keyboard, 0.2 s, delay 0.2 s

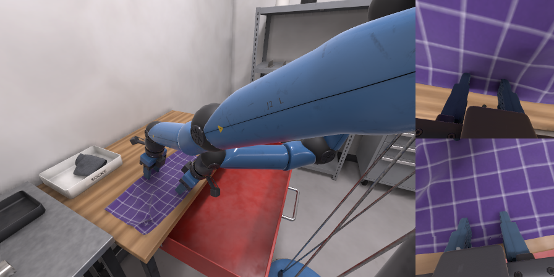R -109 501 514, -51 81 30, 52 1 85, 43. L -252 502 601, -30 93 19, -51 0 -86, 42. Base. Camera 1361, -2 50 86, 100 4 0

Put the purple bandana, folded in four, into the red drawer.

R> x8 L> x11
